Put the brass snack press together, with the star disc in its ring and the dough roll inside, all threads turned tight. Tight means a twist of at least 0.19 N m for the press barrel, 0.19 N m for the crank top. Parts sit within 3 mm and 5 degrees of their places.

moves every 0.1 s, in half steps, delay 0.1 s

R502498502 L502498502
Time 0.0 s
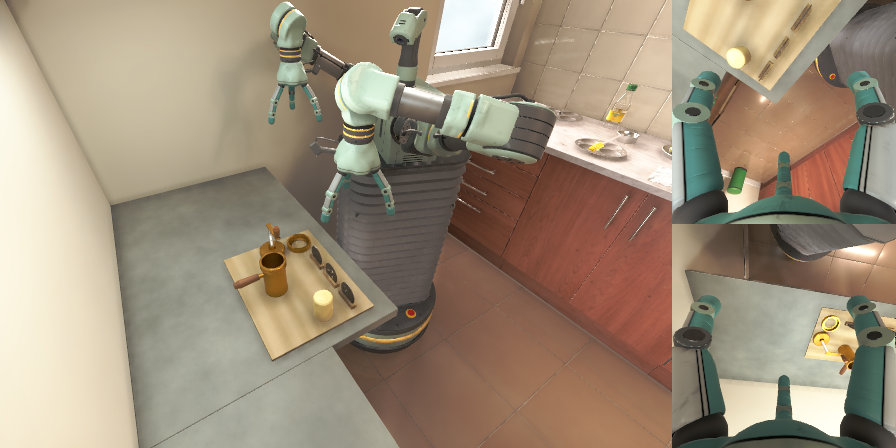C538 R471585497500600500518500402142t500418647i571541647m429541647e464544565 L513599398500600500481500598142t500582647i571459647m429459647e581552384

B500503504
B498512513
B496525526
B494537539
B493546549
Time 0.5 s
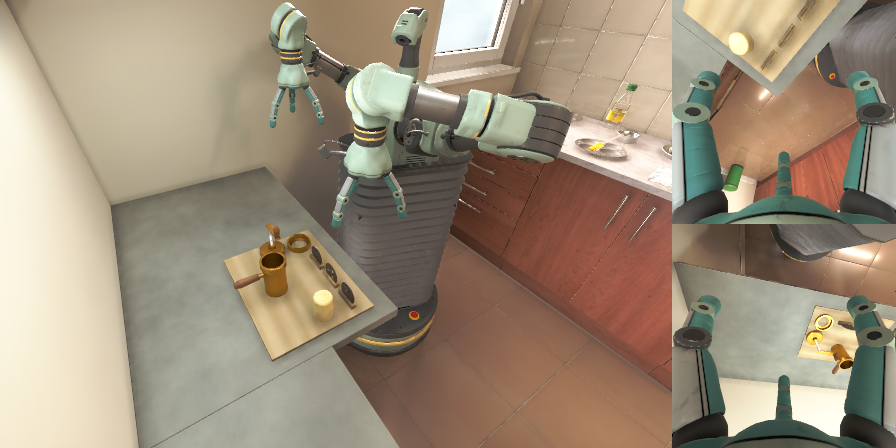C538 R474585488500600499523499403142t500418647i571541647m429541647e464544557 L521599391501600499476501597142t500582647i571459647m429459647e588552380

L508502490 B491553556
B490557560
B490556561
B491553557
B492547551
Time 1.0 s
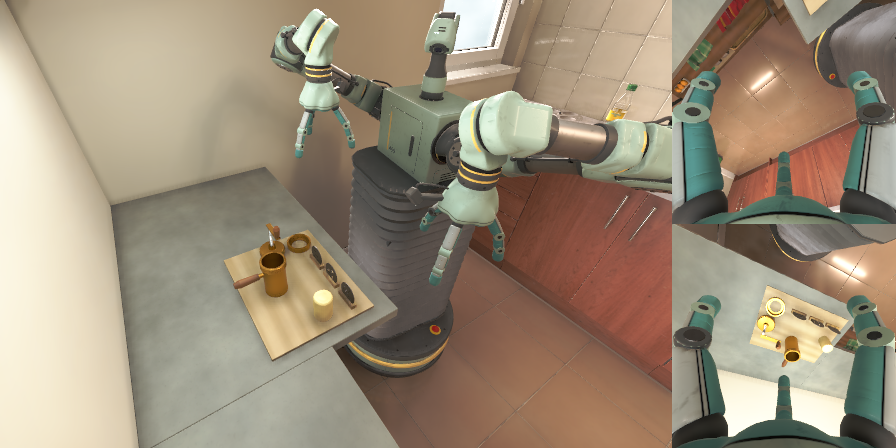C538 R495585442500600501543501410142t500418647i571541647m429541647e470544511 L561600357500600501457499590142t500582647i571459647m429459647e626552362

B493538541
B495527530
B498515517
hold
hold
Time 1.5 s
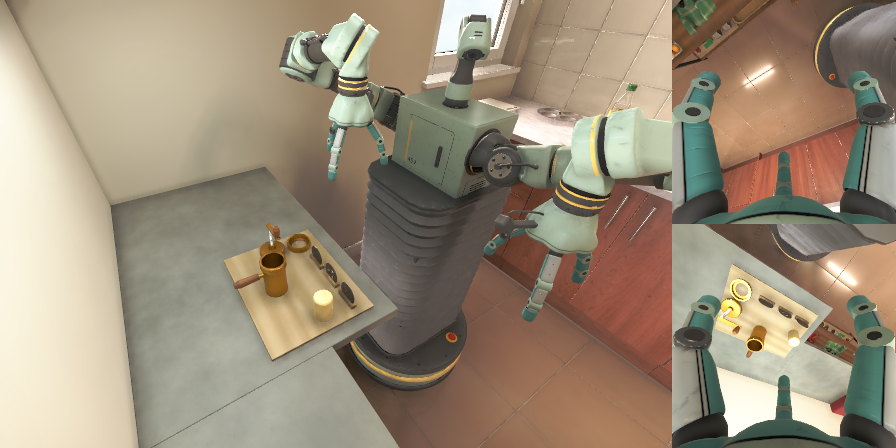C538 R511584420500600500553501415142t500418647i571541647m429541647e478544483 L586600344500600501447499585142t500582647i571459647m429459647e653552355

hold
hold
hold
hold
hold
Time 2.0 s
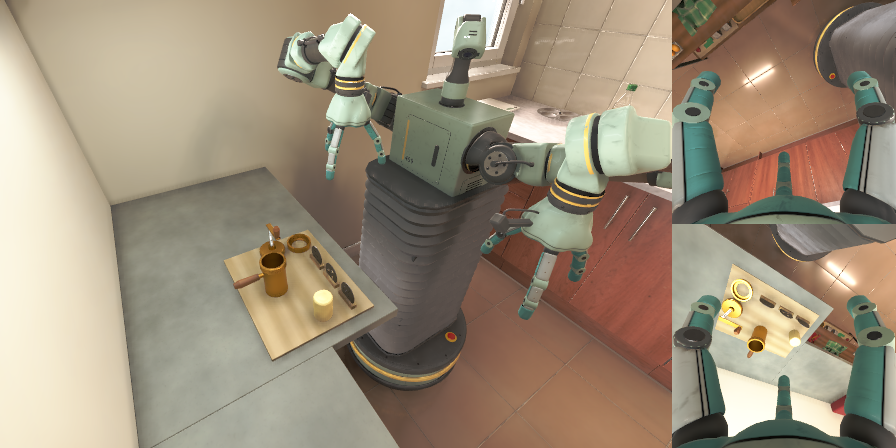C538 R510585421500600500553500415142t500418647i571541647m429541647e479544482 L585599344500600500447500585142t500582647i571459647m429459647e654552356

hold
hold
hold
hold
hold
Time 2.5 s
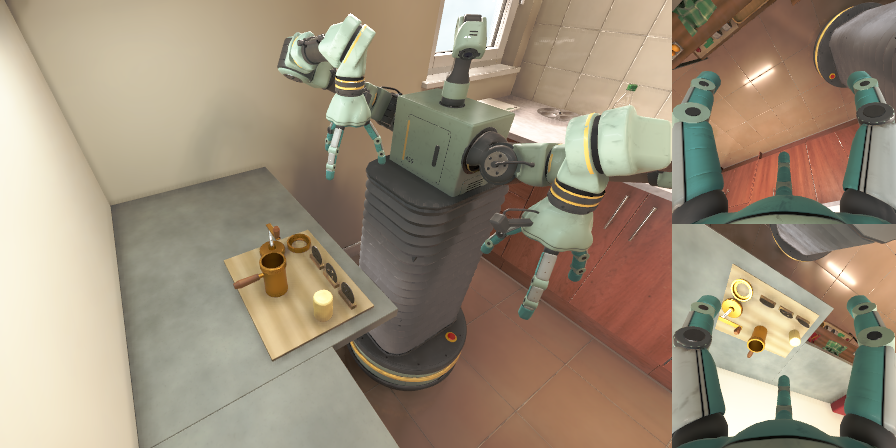C538 R510585421500600500553500415142t500418647i571541647m429541647e479544482 L585599344500600500447500585142t500582647i571459647m429459647e654552355

hold
L500498504
L498500504502496502500
L498504504506492506500
L496508504512486510500
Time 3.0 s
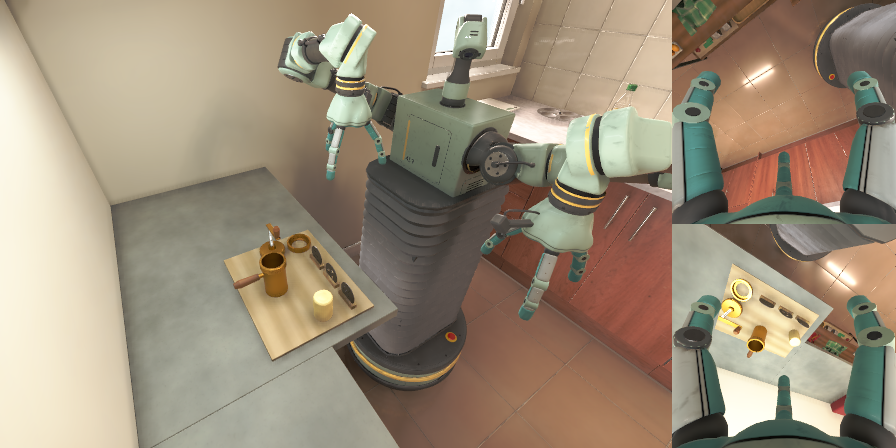C538 R510585421500600500553500415142t500418647i571541647m429541647e479544482 L585600345499600502445498584142t500582647i571459647m429459647e654553355

L492514504516480512500e506538486
L488518504522476515500e504546484
L482522505525472517500e503554482
L474524509531468519500e501568478
L466526511535466519500
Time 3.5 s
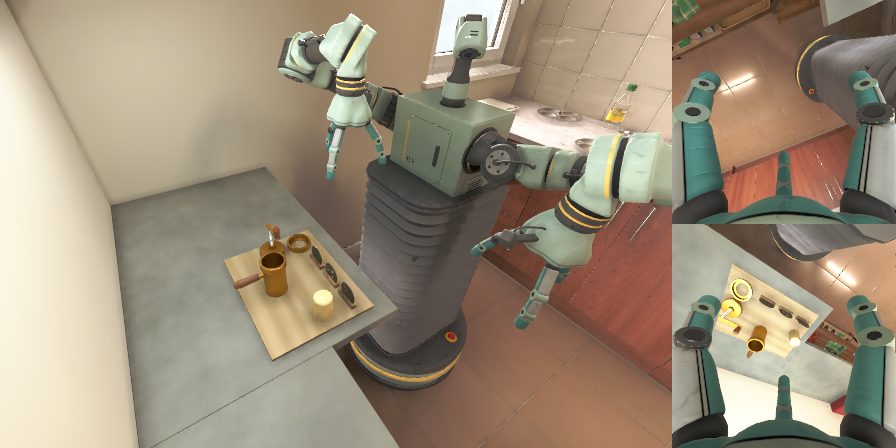C538 R510585421500600500553500415142t500418647i571541647m429541647e479544482 L581604345486598517433478571142t500582647i571459647m429459647e656564352

L458528513541464517500
L447528516547464517500
L437526520554464516500
L427522526558464514500e457606467
L415518531562466510500e439608466
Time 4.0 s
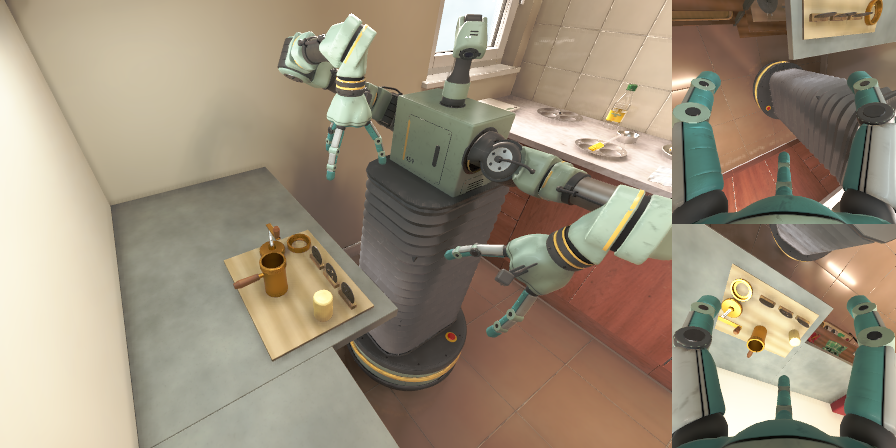C538 R510585421500600500553500415142t500418647i571541647m429541647e479544482 L570609348468586540423452541142t500582647i571459647m429459647e653579347

L405510539564470504500e421606468
L393500547568478500500e403604469
L382490556570484494500e387596473
L374480566570488488500e371580476
L368470576567494480500e354564482
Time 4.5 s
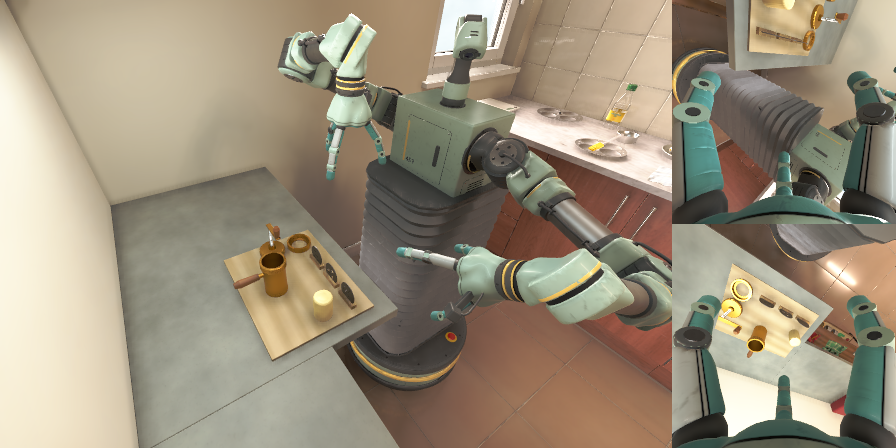C538 R510585421500600500553500415142t500418647i571541647m429541647e479544482 L548610358458558570419442498142t500582647i571459647m429459647e636602340

L365466584563498470500e344550489
L359474590553500456500e332532497
L357492592542500439500e326508505
L357514592524498427500e325488515
L363532588506494420500e333468523
